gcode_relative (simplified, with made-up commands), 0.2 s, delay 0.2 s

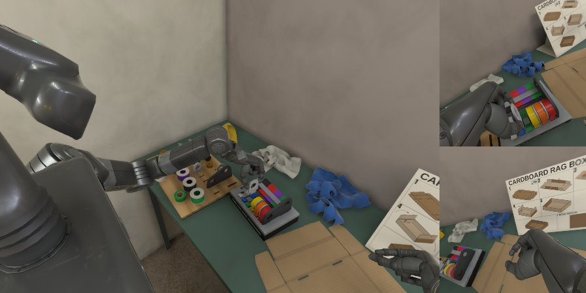R 520 -237 209, -5 78 -62, 95 -14 -26, 3, tips 15 33 124, 16 60 125, 6 44 74, -10 40 66, -21 39 60. L 504 152 150, -4 -25 -97, -99 13 1, 24, tips 15 -20 124, 14 -73 125, 6 -44 67, -10 -41 60, -22 -40 55. Base. Camera 71 -235 741, 48 64 -60, 79 -61 -3

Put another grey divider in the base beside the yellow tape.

T2 G91 G1 X-0.4 Y-3.2 Z-10.5 A0.0 B0.0 C0.0 S8.9
